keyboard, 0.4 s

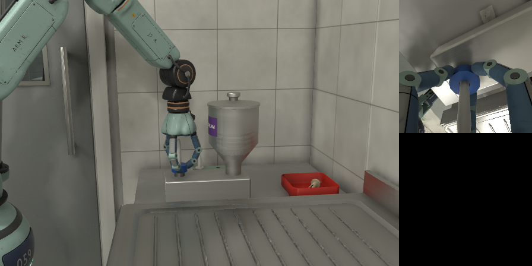R -58 323 1085, 0 100 0, 64 0 -77, 36, tips 0 -26 145, 23 4 144, -18 21 145. Base. Camera 412, 0 21 98, 100 1 0

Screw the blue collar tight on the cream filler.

> f1 q5 x1 thumb -1 -27 13 index 40 -5 19 middle -22 41 23
